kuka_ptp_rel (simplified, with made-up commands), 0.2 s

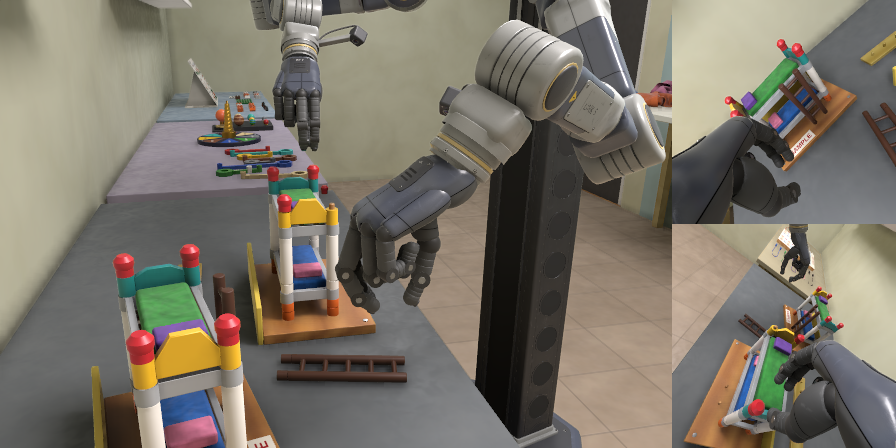R joints 37 83 -99 111 70 -46 15, 406 7 251, 2 4 -100, 43 90 4, 28, tips 15 25 124, 24 69 125, 6 68 125, -9 40 66, -21 39 60. L joints 65 46 -41 71 53 -78 -40, 523 461 184, 0 0 -100, -96 29 0, 25, tips 15 -27 124, 23 -67 126, 7 -67 125, -10 -40 66, -21 -39 59. Torso joints 633. Base. Camera 796 898 426, -42 -85 -32, -90 44 -1

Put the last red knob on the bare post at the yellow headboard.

R: PTP_REL {A1 0.33, A2 -2.93, A3 4.27, A4 -1.39, A5 0.59, A6 -2.61, A7 -2.15}
R: GRIP(28.2)
L: PTP_REL {A1 0.00, A2 0.04, A3 0.01, A4 0.05, A5 0.01, A6 -0.06, A7 0.05}
L: GRIP(25.3)
